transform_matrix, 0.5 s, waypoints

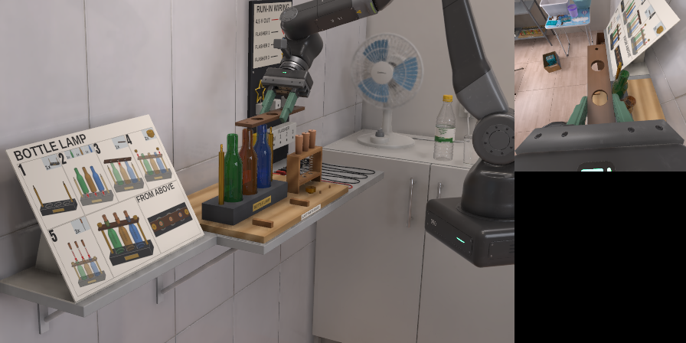R 542 -194 256, 49 50 -72, 72 -70 0, 43. Camera 1042 1489 586, -26 -93 -26, -97 26 2
matrix: 0.503 0.715 0.485 0.542 0.515 -0.699 0.496 -0.194 0.694 0.000 -0.720 0.256; gripper: 0.043

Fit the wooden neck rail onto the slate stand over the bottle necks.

matrix: 0.500 0.715 0.489 0.589 0.513 -0.699 0.498 -0.238 0.698 0.002 -0.717 0.231; gripper: 0.034
